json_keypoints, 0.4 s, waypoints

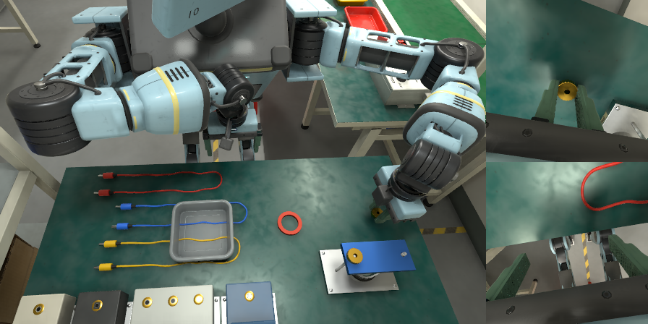R 305 33 47, 0 1 -100, 0 -100 -1, 110. L 508 359 27, 0 -1 -100, 100 2 0, 24. Base. Camera 739 -3 644, -55 8 -83, 11 99 2
{"right": {"points": [305.4, 32.6, 167.4, 305.1, 98.4, 47.8, 304.8, -31.6, 46.9]}, "left": {"points": [507.6, 360.3, 146.6, 529.9, 359.9, 26.7, 486.0, 358.9, 26.6]}, "base": [0.0, 0.0, 0.000]}

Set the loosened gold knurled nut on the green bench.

{"right": {"points": [305.2, 32.5, 167.5, 304.9, 98.3, 47.9, 304.7, -31.7, 47.0]}, "left": {"points": [507.7, 360.3, 144.0, 518.0, 359.0, 24.1, 498.0, 359.8, 24.0]}}
